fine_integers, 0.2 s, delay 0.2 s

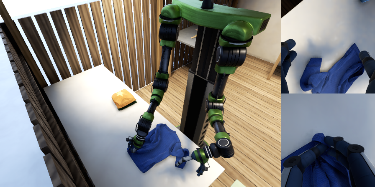R 622 -8 59, 28 -46 -84, -53 -80 27, 0, tips 0 -10 144, 12 1 147, -12 3 146. L 481 373 172, 46 -16 -87, 61 -66 44, 118, tips 0 68 145, 12 -67 147, -12 -68 147. Base. Camera 919 590 1134, -43 -62 -66, -79 61 -5
62237,-796,5894,26005,-6847,5611,0,0,-969,14443,1151,80,14665,-1151,298,14577,48106,37287,17239,25317,10768,5360,11848,0,6832,14520,1152,-6700,14672,-1152,-6753,14669,0,0,0

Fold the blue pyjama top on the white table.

62606,1064,4585,25002,-4837,6462,0,0,1345,13157,1152,-1839,13603,-1151,-1358,13704,48107,37298,17229,25315,10766,5358,11820,0,6780,14528,1152,-6722,14685,-1151,-6701,14635,-9,0,1
